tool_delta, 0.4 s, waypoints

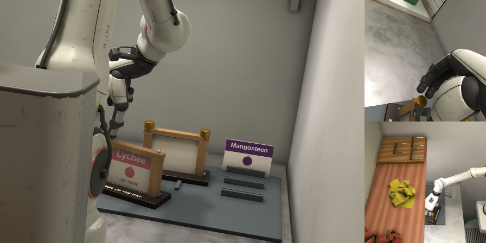R -129 408 1336, -2 100 4, -69 -4 72, 27, tips 21 42 176, 34 91 177, 9 91 177, -14 57 94, -30 55 84. Base. Camera 563, 3 27 96, 99 -12 0

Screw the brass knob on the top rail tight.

R499500503499505417499t500502500i500500500m500499500r500501499l500500500 B500500500
